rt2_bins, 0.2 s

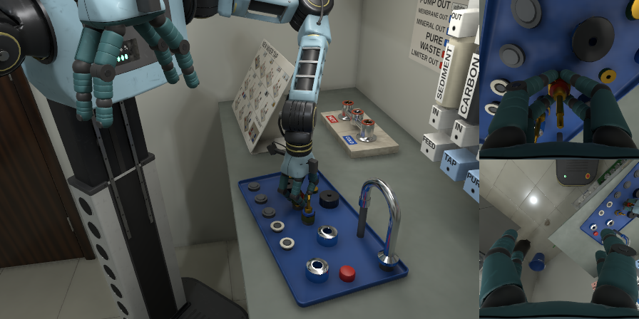R 366 -188 444, 0 0 -100, 0 100 0, 112, tips 19 -66 131, 19 66 131, -19 66 131, -19 -66 131. L 356 206 35, -1 0 -100, 11 99 0, 2, tips 19 9 129, 19 -9 130, -19 -9 130, -19 9 130. Base. Camera 717 -435 586, -56 66 -51, 79 61 -7

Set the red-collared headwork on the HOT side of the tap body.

0 128 128 128 128 128 128 0 128 128 128 128 128 128 128 128 128 128 128 128 123 155 143 128 128 161 255 128 129 128 128 127 129 128 127 128 128 129 129 128 128 128
